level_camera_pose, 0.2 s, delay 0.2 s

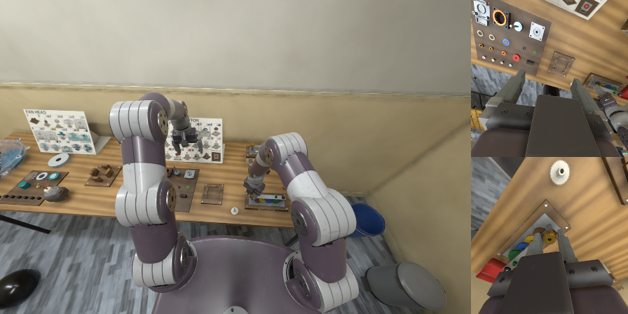R 91 770 387, 0 100 1, -80 -1 59, 33. L -216 556 504, 0 100 0, 100 0 9, 94. Base. Camera 861, 0 77 64, 100 0 0
R523692347500600501420499559033 L446639376500600500600500509094 B500500500

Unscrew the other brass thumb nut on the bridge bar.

R523692347500600500503500600033
